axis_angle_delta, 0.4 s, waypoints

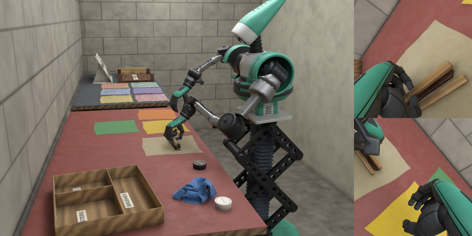R 363 -266 125, 0 -1 -100, 94 34 0, 28, tips 15 25 124, 21 68 125, 4 68 125, -13 69 121, -28 71 109. L 439 -20 24, 1 19 -98, -100 2 -1, 3, tips 17 -33 106, 18 -59 108, 6 -44 67, -10 -41 60, -22 -40 54. Base. Camera 705 1657 641, -16 -95 -28, -99 17 0

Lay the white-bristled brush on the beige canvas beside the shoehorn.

right position: 0.0 0.0 0.0; gripper: 2.7; thumb: 0.0 0.0 -0.1; index: 0.0 0.0 0.0; middle: 0.0 0.0 0.0; ring: 0.0 0.0 0.0; little: 0.0 0.0 0.0
left position: 0.0 0.0 -1.2; gripper: 0.0; thumb: 0.0 -0.2 -0.1; index: 0.0 0.3 -0.2; middle: 0.0 0.0 0.0; ring: 0.0 0.0 0.0; little: 0.0 0.0 0.0
base: 0.0 0.0 0.0
